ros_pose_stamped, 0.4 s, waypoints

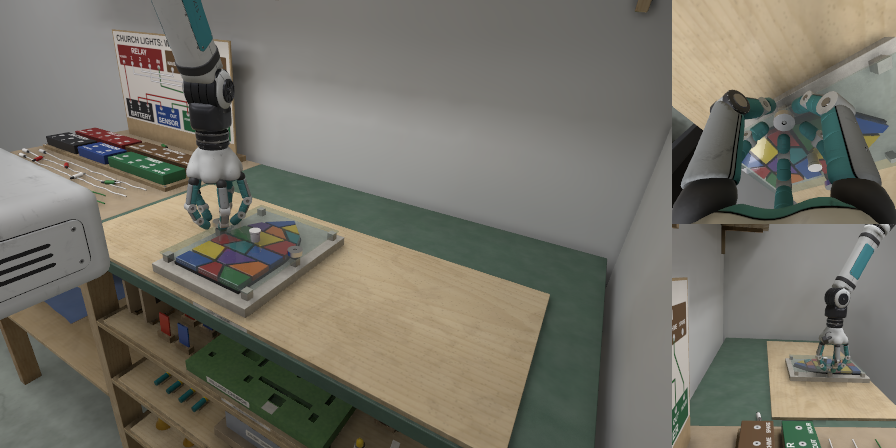R 519 186 67, 0 0 -100, 13 -99 0, 42, tips 0 -29 146, 27 -9 146, 17 23 147, -17 23 146, -27 -9 147. Base. Camera 20 -423 438, 75 49 -44, 57 -82 5
pose: {position: {x: 0.5193, y: 0.1861, z: 0.0673}, orientation: {x: 0.998, y: 0.067, z: -0.002, w: 0.001}}
gripper: {position: 0.0417}
thumb: {thumb_x: 0.0000, thumb_y: -0.0291, thumb_z: 0.1465}
index: {index_x: 0.0273, index_y: -0.0091, index_z: 0.1461}
middle: {middle_x: 0.0171, middle_y: 0.0232, middle_z: 0.1467}
ring: {ring_x: -0.0170, ring_y: 0.0230, ring_z: 0.1464}
little: {little_x: -0.0272, little_y: -0.0088, little_z: 0.1465}
base: {forward: 0.0000, left: 0.0000, turn_left: 0.000}

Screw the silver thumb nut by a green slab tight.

pose: {position: {x: 0.5193, y: 0.1861, z: 0.1107}, orientation: {x: 0.998, y: 0.067, z: -0.002, w: 0.001}}
gripper: {position: 0.0717}
thumb: {thumb_x: 0.0000, thumb_y: -0.0434, thumb_z: 0.1465}
index: {index_x: 0.0413, index_y: -0.0140, index_z: 0.1461}
middle: {middle_x: 0.0260, middle_y: 0.0349, middle_z: 0.1467}
ring: {ring_x: -0.0259, ring_y: 0.0357, ring_z: 0.1464}
little: {little_x: -0.0412, little_y: -0.0138, little_z: 0.1465}
